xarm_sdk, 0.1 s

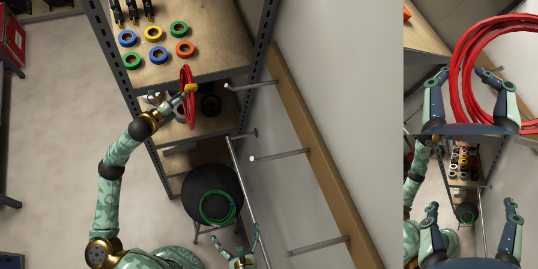R 264 -165 905, 68 57 -46, 70 -70 17, 83, tips 0 -50 96, 0 49 97. L 535 133 900, 91 -34 25, -40 -53 74, 18, tips 0 11 93, 0 -19 95. Camera 153 -152 1579, 38 23 -90, 51 -86 -1
right.set_servo_cartesian([264.1, -164.7, 904.9, 160.3, -60.5, 62.3])
right.set_gripper_position(850)
right.move_thumb(0.0, -49.5, 96.4)
right.move_index(0.0, 49.0, 96.9)
left.set_servo_cartesian([535.0, 133.4, 900.3, 71.6, -38.5, 81.1])
left.set_gripper_position(188)
left.move_thumb(0.0, 10.8, 92.6)
left.move_index(0.0, -18.6, 95.2)

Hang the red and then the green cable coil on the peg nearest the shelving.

right.set_servo_cartesian([265.1, -165.7, 904.5, 160.5, -60.5, 62.2])
left.set_servo_cartesian([564.0, 102.0, 898.6, 69.8, -34.4, 85.4])
left.set_gripper_position(35)
left.move_thumb(0.0, -19.8, 68.4)
left.move_index(0.0, 26.3, 47.5)
